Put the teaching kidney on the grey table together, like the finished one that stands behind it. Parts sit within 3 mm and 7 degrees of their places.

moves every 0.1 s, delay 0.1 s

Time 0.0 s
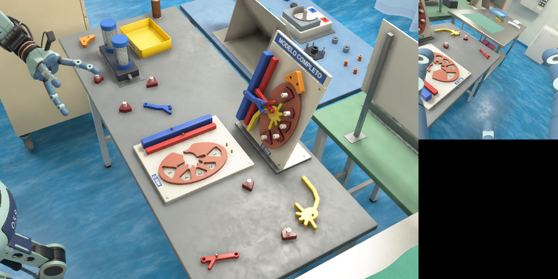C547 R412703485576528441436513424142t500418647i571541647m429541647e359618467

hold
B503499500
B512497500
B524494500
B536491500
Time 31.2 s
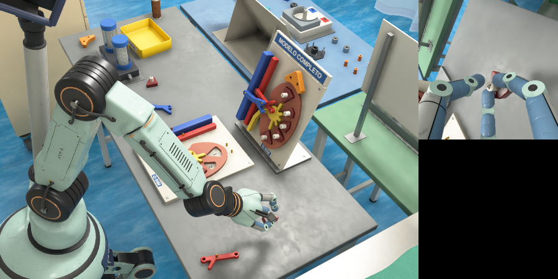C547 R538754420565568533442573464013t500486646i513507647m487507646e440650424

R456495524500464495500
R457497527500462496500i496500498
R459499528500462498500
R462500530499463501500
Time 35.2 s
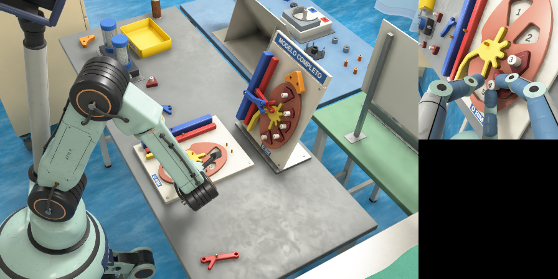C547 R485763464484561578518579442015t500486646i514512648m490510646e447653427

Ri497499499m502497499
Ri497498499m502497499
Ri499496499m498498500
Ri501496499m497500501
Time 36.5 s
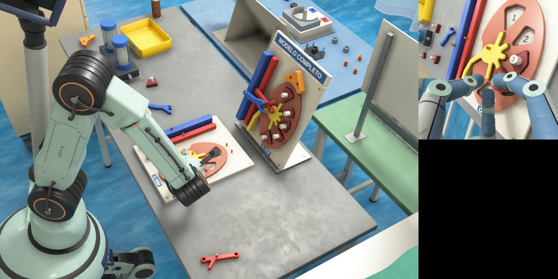C547 R485757463497563577506577437018t500483646i515509647m486508647e434648428

R499500490498510501500
R500505495
R501505499500501500500i501500500
R500502500
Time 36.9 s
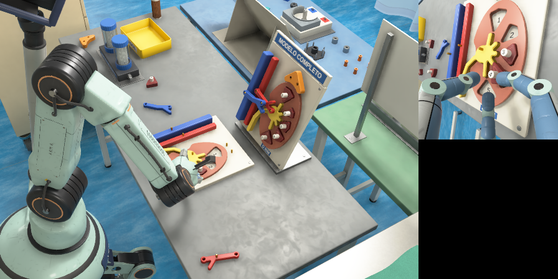C547 R485757459506565576497576435026t500479646i518511647m482511647e431647428

hold
hold
R501502502500500501500
R501505505501500501500
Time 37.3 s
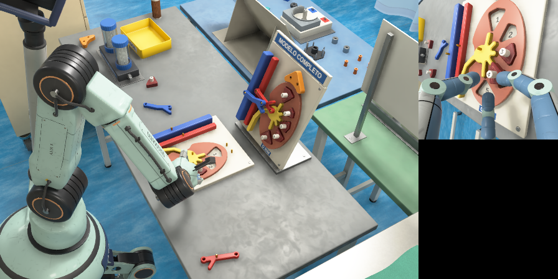C547 R485757459506565576497576435026t500479646i518510647m482511647e432647428

R501508508501500501500
R501510510
R501509511
R500508510
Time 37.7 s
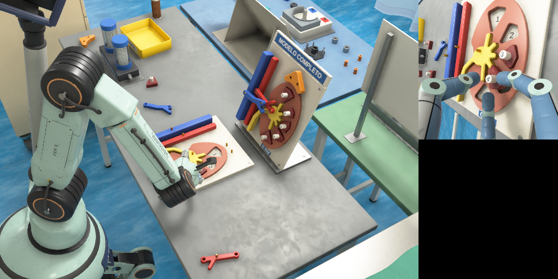C547 R486761463505564576496577436026t500479646i518510647m482511647e436648428

R500506508
R500504505t500505500i496497500m505497500
R500502502
Ri495498500
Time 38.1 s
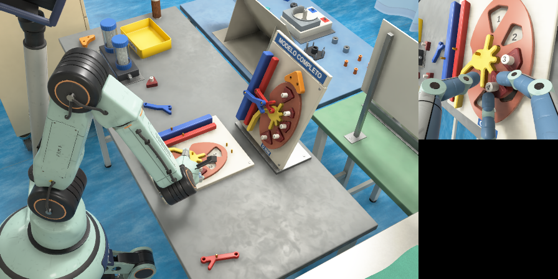C547 R486763466505564576496576436025t500480646i518510647m482510647e437649428

Ri497499499m503498499
Rt500505498i493496497m507496497
Rt500502500i497498499m503498499
Rt500505498i493496497m507496497
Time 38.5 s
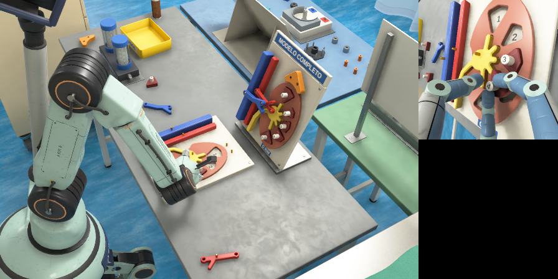C547 R486763466505564576496577436012t500486646i513507646m488506646e438649428

R500497500t500506497i489495494m511495494
R500494500t500499501i500501501m500501501
R500491500m499503501
R500489500t500495503i501503501
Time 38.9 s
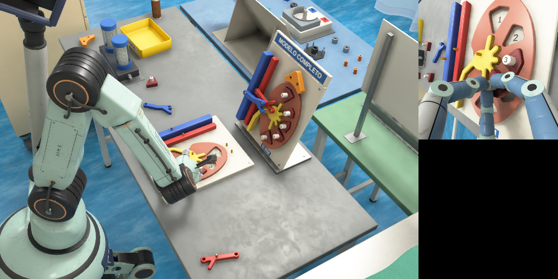C547 R486762466505564576496577436008t500490644i512505646m488505646e436649428

R500489500t500498501m500503500
R500492500i499501500
R500496500m501500500
R500498500i499500500
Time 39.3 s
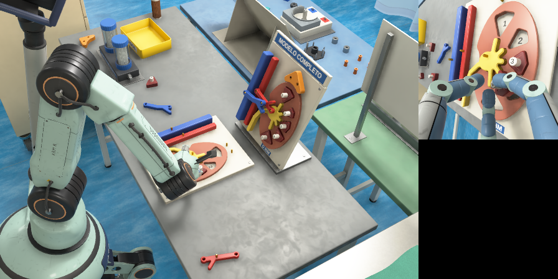C547 R486758466505564576496576436014t500485647i513508647m487508647e432647429

Ri500499500m500499500
hold
hold
hold
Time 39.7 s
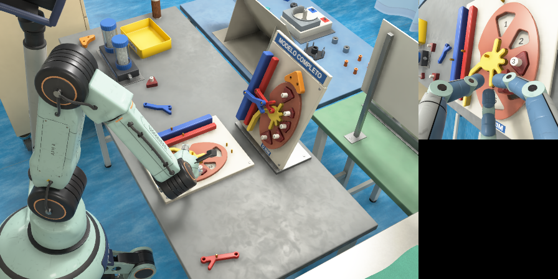C547 R486757466505564576496577436013t500486647i513507647m488508647e431647429

hold
R500503500
R500505500
R500508500
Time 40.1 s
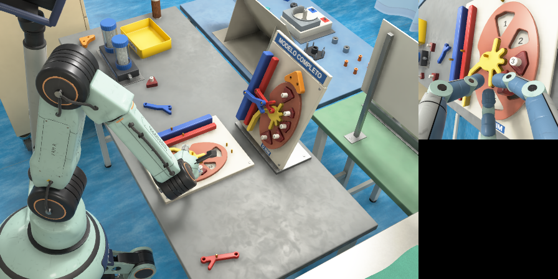C547 R486758466505564576496577436013t500486647i513507647m488508647e432647429

R500510500
R500510499
R500510499
R500507500
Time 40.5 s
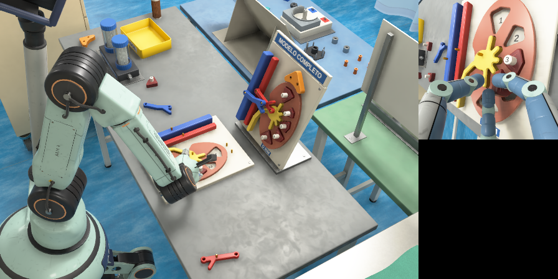C547 R486763466505564577496577436012t500486647i513507647m487505646e437649428

R500505500t500494500i505503500m495505501
Rt500492500i507505500m492509501
Ri509507500m490511501
Ri508507500m489512502
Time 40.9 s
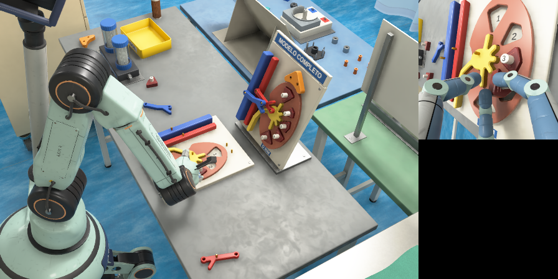C547 R486763466505564577496577436022t500479647i517508646m484504644e438649428

Rm490512503
Ri503505501m493512504
R501501500t500501500i499500501m501508503
R500498498t500504499i497498499m505499499
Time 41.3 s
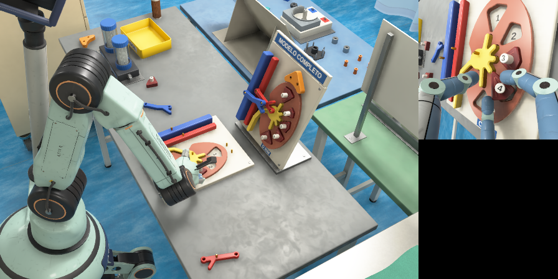C547 R486764466505564576496577436036t500478647i522514646m475515647e438649428

R500495495t500507497i492494496m510493495
R500492493t500501500i499499500m503497499
R499490491t500503499i496497499m504496498
R499489490t500496501i501500502m499500502
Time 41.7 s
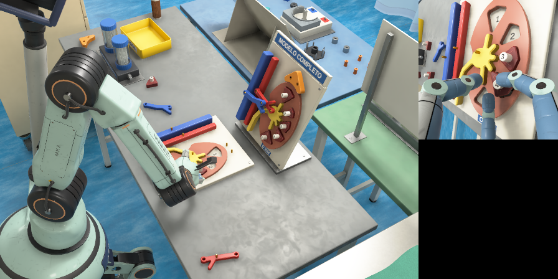C547 R485761463505564576496577436024t500482646i518511645m482511645e435648428

R499489489t500501500i498499500m502499500
R500491492t500497501i501501501m499500501
R500494494m500500501
R500497497
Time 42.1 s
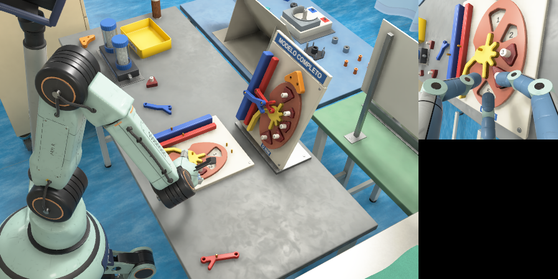C547 R485757459505564576496577436024t500481646i517510646m482510646e432647428

hold
hold
R500498501498500500500
R501496501495499501500
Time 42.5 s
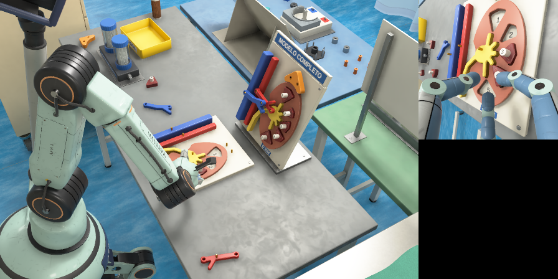C547 R485756459505565576496576435025t500479646i518511646m482510647e432647428

R501494503490496502500
R503494505485494503500
R506499509485492499500
R509505511486490496500
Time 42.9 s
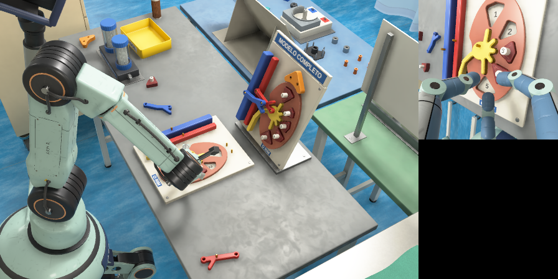C547 R486755460499577564499564423025t500479646i518511646m482510647e426646430

R506507509483490501500
R503507506478491508500
R503506503478493511500
R503505501483495510500
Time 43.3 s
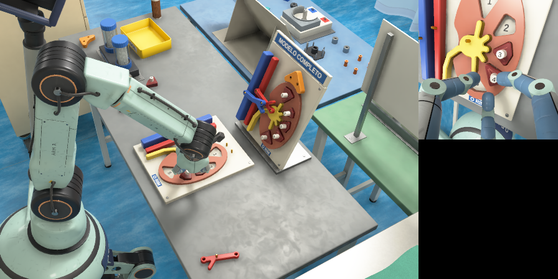C547 R488758463484592536509537408025t500479646i518511646m482510647e431647431

R501505501489497507500
R500504501494498504500
R500502500497499503500
R500501500499500501500
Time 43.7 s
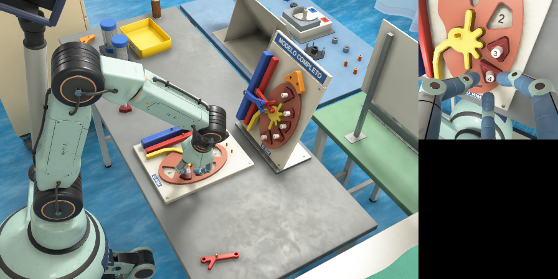C547 R489760463476594524510527404025t500479646i518511646m482510647e435648432

hold
hold
R500503500
R499507501499500500500
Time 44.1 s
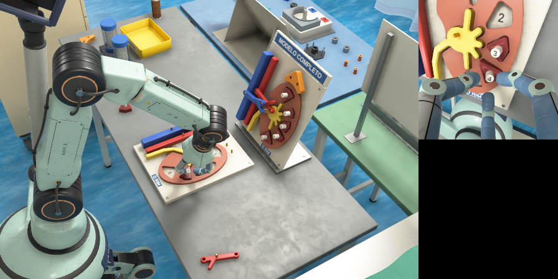C547 R489760463475594524510527404025t500479646i518511646m482510647e436649433

R498510502
R498510503
R498508502
R498506501t500504500i496497500m505497500
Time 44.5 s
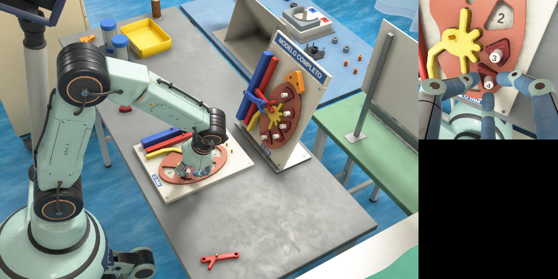C547 R488764464475594523510526404025t500479646i518511646m482510647e438650433

Ri492495500
Rt500505500i497498500
Rt500504500i496498500m505497500
Rt500504500i497498500
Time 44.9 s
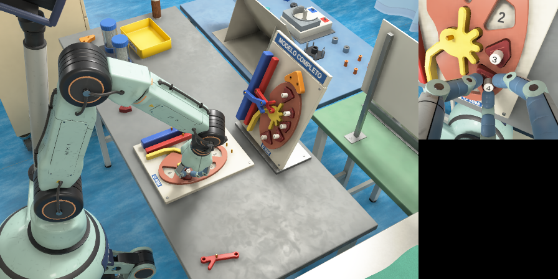C547 R488765464475594523510526404015t500484646i513507646m486508647e439650433

Rt500501499i497499499m503498498
Rt500505497i492496496m508496495
Rt500508495i488493492m512493492
Rt500510495i487493492m513493492
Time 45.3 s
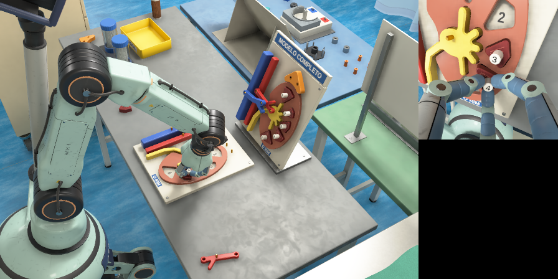C547 R488765464475594523510526404009t500487645i511506646m489505646e438650433

R500497500t500509496
R500494500m513493493
R500491500i487493493m514493492
R500489500t500509496
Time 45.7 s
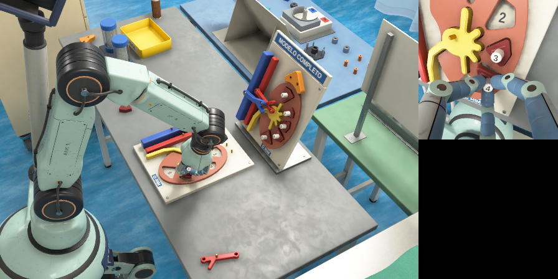C547 R488763464476594523510526404008t500488645i510506645m490505645e438649433

R500489500i487492492
R500491500t500510495
Ri486492491m515493491
R500499500
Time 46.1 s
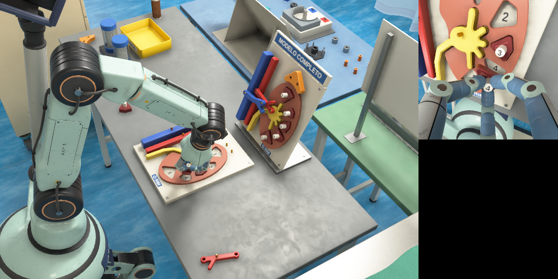C547 R488759464476594523510526404008t500488645i510506645m490505645e435648432

hold
hold
R500497500498500498500
R498495501496500496500
R494496503492499491500
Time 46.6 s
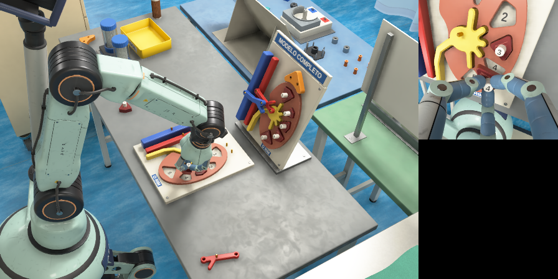C547 R488758464477595521510524403008t500488645i510506645m490505645e434648432

R492499503489499487500
R492504503488499486500
R494509502488499486500
R498511502492499490500
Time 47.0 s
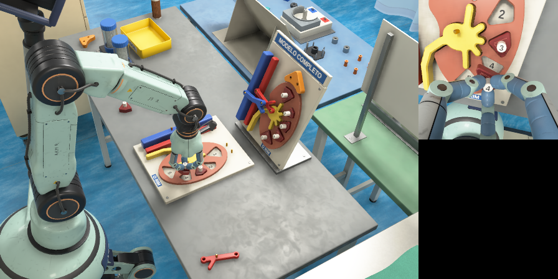C547 R485759465496600505515505401008t500488645i510506645m490505645e425646430

R499510501
R499506500499500499500
R500502500
hold
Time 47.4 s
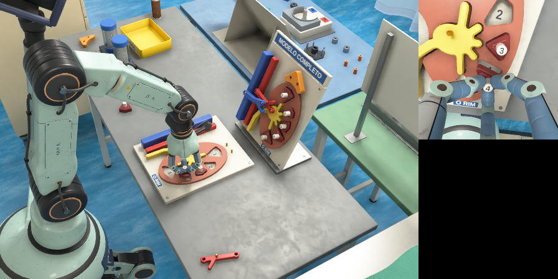C547 R485763465502600500516499401008t500488645i510506645m490505645e425646430

hold
R502500500501499500500
R503502500
R502504500
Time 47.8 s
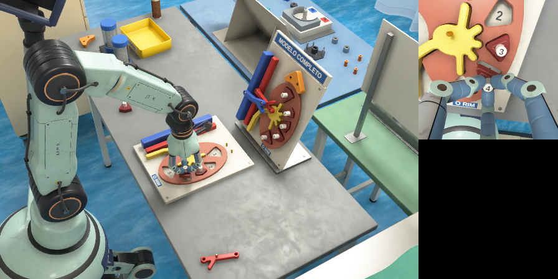C547 R486763465502600500516500401008t500488645i510506645m490505645e426646430

R501506500
R500507499
R500506499
R500505500
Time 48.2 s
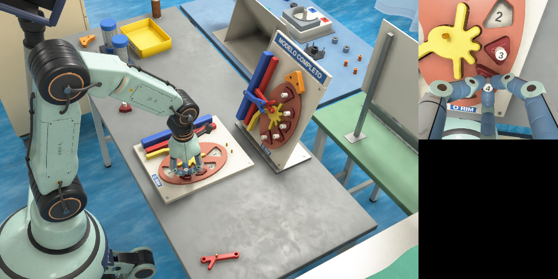C547 R486766465502600500516500401008t500488645i510506645m490505645e427646431

hold
R500501500
hold
hold
Rt500505497i493496496m507496496
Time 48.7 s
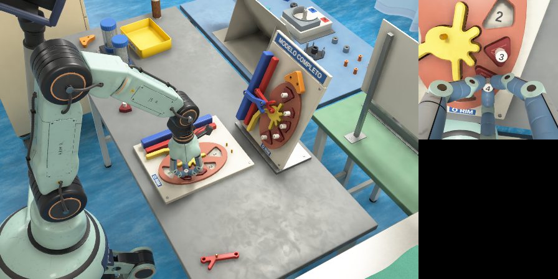C547 R486767465502600500516500401010t500487646i511506646m489506646e428646432

Rt500500501i499500500m501500500
Rt500498500i502501500m498501500
Rt500496500i503502500m497502500
Rt500494500i505503500m494504500
Rt500493500i506504500m494504500
Rt500496501i505503501m495503501
hold
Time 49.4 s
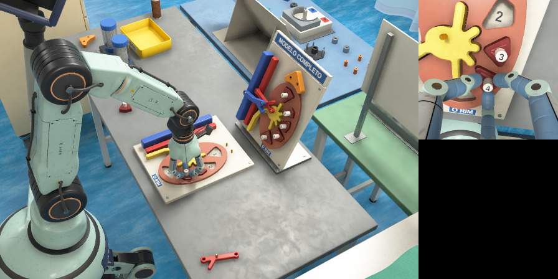C547 R486767465502600500516500401022t500480646i516509646m483509646e428646432

R500498500
R500493500
R501484498501499499500
R502474494502499497500
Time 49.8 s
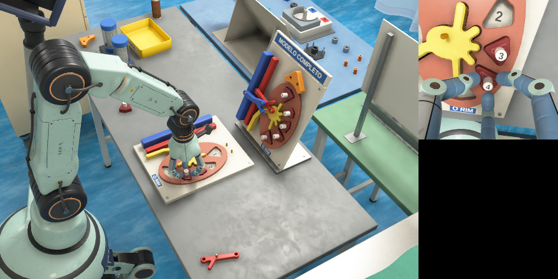C547 R486764465503600501517500401025t500479646i518510646m482510647e425646430

R505470484503500492500t500498500i502501500m498501500
R510470471504501486500
R514475460504501481500t500496500i503502500m497502500
R517482455503501477500
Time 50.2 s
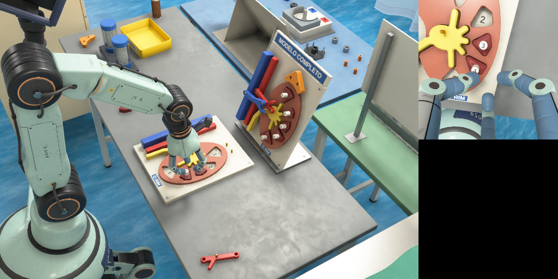C547 R490752455519598506517503401029t500478646i520511646m480511647e407644424

R518489452500501479500t500496500i503502500m497502500
R520493449496502485500
R522498448494502493500t500497500i503502500m497502500
R523503448493502502500
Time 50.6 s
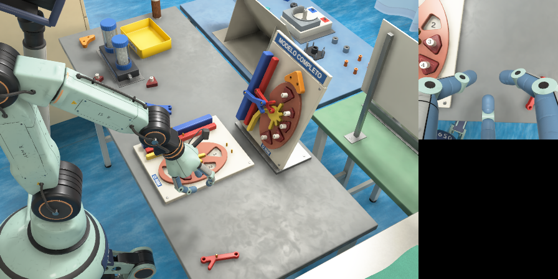C547 R497747437542590506516499401035t500474647i522513646m478513647e397644427

R523508449494502511500
R522512453496501518500
R521517456498500522500
R519522460499500523500
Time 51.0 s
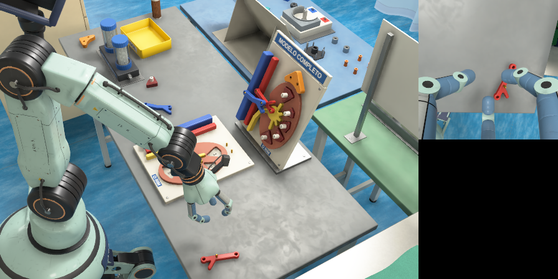C547 R507750413526597499515495401040t500472647i524514646m476514647e423645430

R516526467500501519500
R512529476501501512500
R506526485501500507500
R502518494
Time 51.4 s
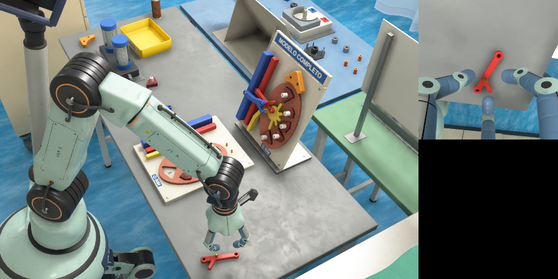C547 R512762400501600501515500401040t500472647i524514646m476514647e444652424

R501510498
hold
hold
hold
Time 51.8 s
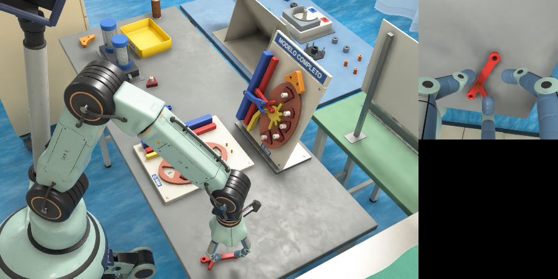C547 R513766398500600500515500401040t500472647i524514646m476514647e446653423

R500503500
R501507500500499500500
R501511500
R500513500
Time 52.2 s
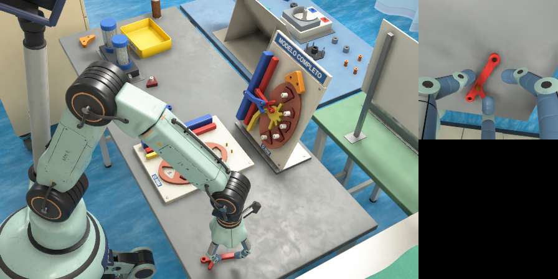C547 R513768398500600500516500401040t500472647i524514646m476514647e447653423

R500514500
R500513500
R500510500
R500506500t500506500i495497500m505497500
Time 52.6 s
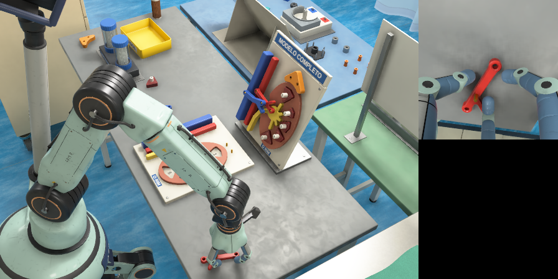C547 R513774398500600500516500401040t500472647i524514646m476514647e451655422

Rt500512500i490494500m510494500
Rt500512500i490494500m510494500
Rt500511500i490494500m510494500
Rt500508497i490494495m511494495
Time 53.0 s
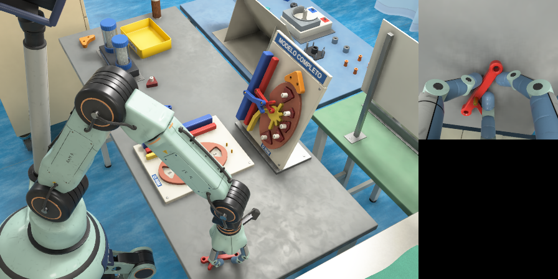C547 R513774398500600500516500401020t500483647i516509647m484509647e451655422

Rt500519489i477486484m523486484
Rt500529479i468480471m532480470
R500498500t500530479
R500494500i475481475m526480474
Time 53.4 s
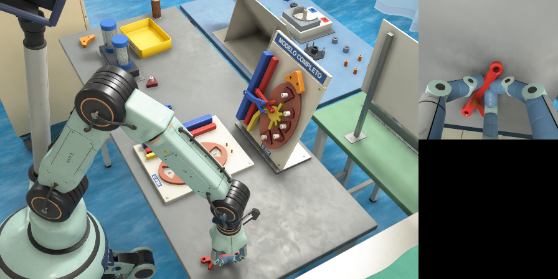C547 R513774398500600500516500401006t500486645i505508642m495508642e451655422

R500490500i475480475
R500489500
R500490500
R500492500
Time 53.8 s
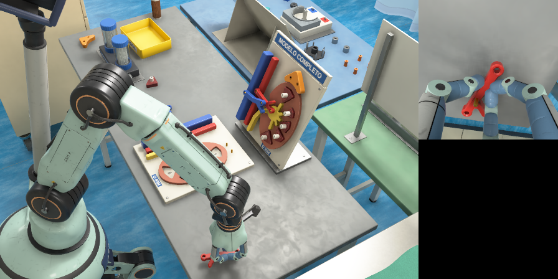C547 R513770398500600500516500401006t500486645i505508642m495508642e448654422

R500495500
hold
hold
R500495502499498500500
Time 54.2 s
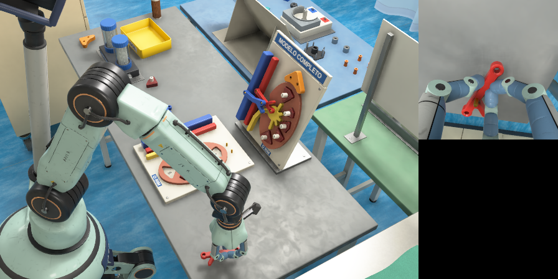C547 R513768398500600500516500401006t500486645i505508642m495508642e448653423

R498488505499497500500
R495482514500494500500
R492478526500489500500
R489477539500482500500
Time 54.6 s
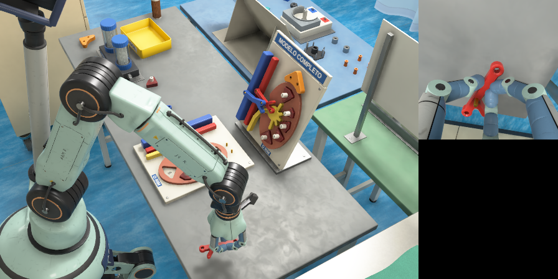C547 R512762403500600499524499403006t500486645i505508642m495508642e444652425

R486479549500476501500
R485484552500471501500
R485489553500467501500
R485491554500465502500
